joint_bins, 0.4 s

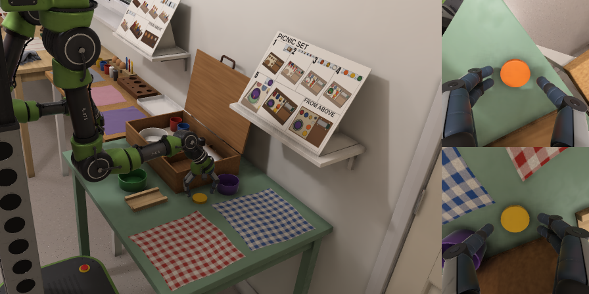R joints -5 0 94 -19 -58 -150, 523 -209 43, 0 0 -100, -94 34 1, 72, tips 0 -45 145, 12 44 147, -12 44 147. L joints 8 -34 119 -28 -54 -133, 286 295 36, 0 0 -100, 71 71 0, 72, tips 0 45 146, 12 -44 147, -12 -44 147. Torso joints 678. Base. Camera -219 -1369 1027, 50 71 -49, 84 -53 9

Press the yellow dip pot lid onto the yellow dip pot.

128 129 122 127 133 130 147 128 128 128 128 128 128 128 128 128 128 129 123 127 132 130 146 128 128 128 128 128 128 128 128 128 128 128 128 128
